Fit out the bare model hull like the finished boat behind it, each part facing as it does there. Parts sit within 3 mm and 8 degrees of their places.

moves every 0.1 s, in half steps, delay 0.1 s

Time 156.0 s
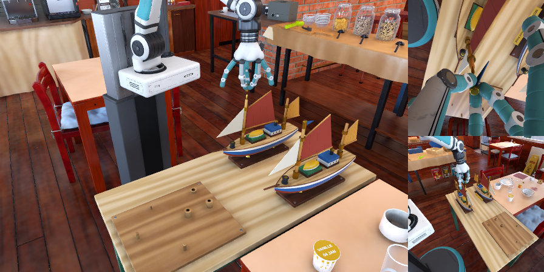C531 R538598499502599487501487401007t500488646i589471645m506508646r492510646l411471645e461495560

hold
R498502501500498500500
R501506502501498502500
R501508502503498501500
R498508501
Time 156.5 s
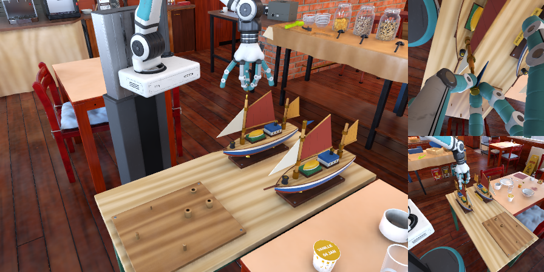C531 R539599499501599488502488401007t500488645i589471645m506508646r492510646l411471645e461495560

R496508499
R496508499
R496508501
R496508501
R496508499t499512493m494494496
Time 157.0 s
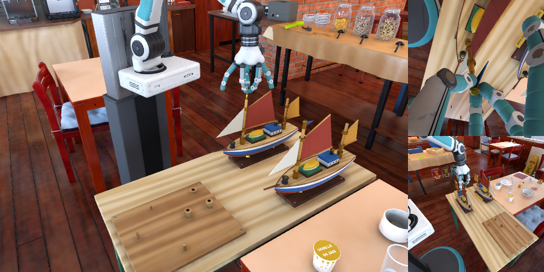C531 R539602499501599489502489401007t500488645i589471645m506508646r492510646l411471645e462496559

R497508499
R497508499
R496508501
R496508501
R498508501
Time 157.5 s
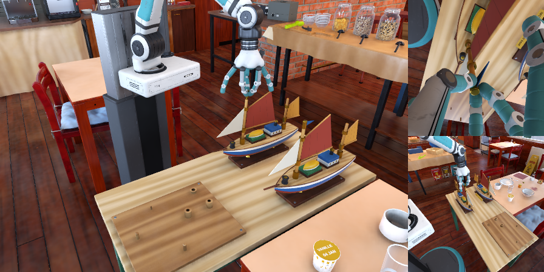C531 R539605499501599489502489401007t500488645i589471645m505509646r492510646l411471645e463496559

R497508499
R497508499
hold
Rt499511493m496492495
hold
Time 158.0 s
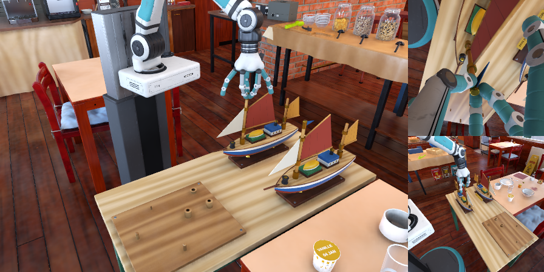C531 R539607499501599488502488401007t500488645i589471645m505509646r492510646l411471645e464496558

hold
Rt500506497m498497498r503495497
R496498501t500501500m499500500r500500501
Rt500499500m500501500r500501500
Rr500501500
Rt500499499m501501499r500500499
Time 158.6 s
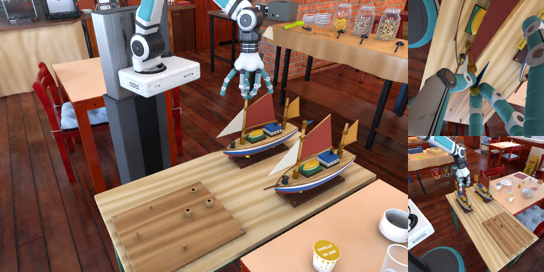C531 R539607500501599488502488401011t500487646i589471645m506510647r491512647l411471645e464496558

Ri502499499r499501499l498499499
Rt500495500i506498497m504506500r497504499l494498497
Rt500492501i513496492m506508501r495507500l486495492
Ri513496492r496505501l487496492
Ri513496491l485495490
Ri511496491m502501500l491497494
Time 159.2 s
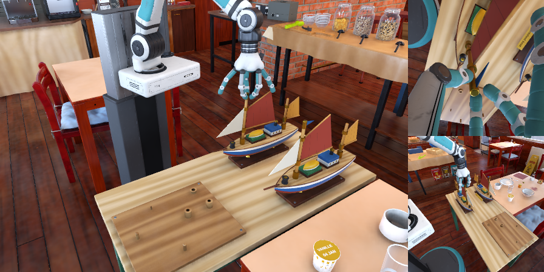C531 R539607500501599489502488401025t500479646i600468639m511517647r487517646l400468639e464496558

Ri509497493l494498496
Ri506498495l495498496
hold
hold
R496476501l499500499
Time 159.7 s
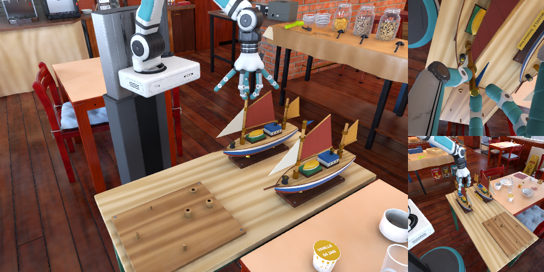C531 R539607500501599489502488401028t500478646i612464630m513517647r487518647l388463630e464496558

R494452502
R483436511498500494500
R469432520495498487500t500498500m501502500r499501500
R452440532493498481500t500495500m503504500r497504500
R440456541494500479500t500492500m505507500r495507500
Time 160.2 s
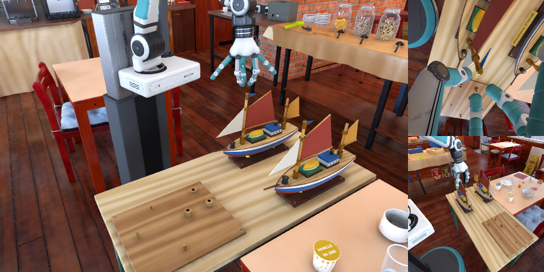C531 R535593503508599486502486401030t500477646i612464630m513518647r486518647l388463629e455493564

R434474546494500479500t500490500m506509500r494509500
R434490547495498481500t500489500m507510500r493509500
R448508538495498487500t500492500r495507500
R464518524498500494500
R482514509501500497500
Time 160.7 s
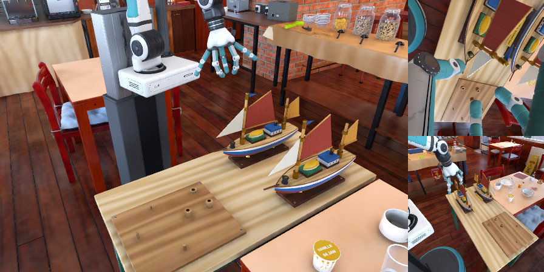C531 R521589514523595481501480402056t500464647i612464630m521529646r479529647l387463629e431492582

hold
R499500498
R500500500
hold
hold
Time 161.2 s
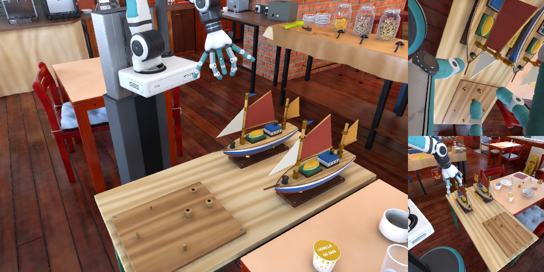C531 R519591515524595481500481402060t500462647i612464630m522531646r478531647l387463629e429492583

hold
hold
hold
hold
hold
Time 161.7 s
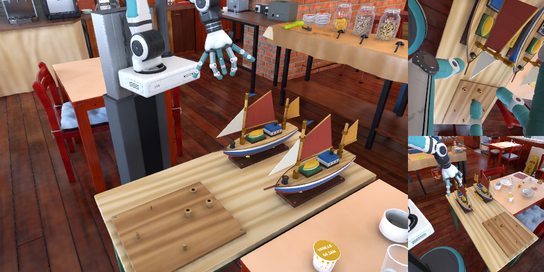C531 R519591515524595481500481402060t500462647i612464630m522531646r478531647l387463629e429492583

hold
hold
hold
hold
hold
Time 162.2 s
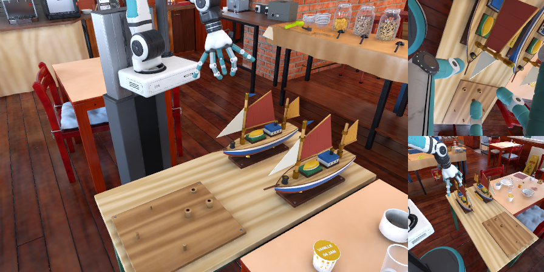C531 R519591515524595481500481402060t500462647i612464630m522531646r478531647l387463629e429492583

done
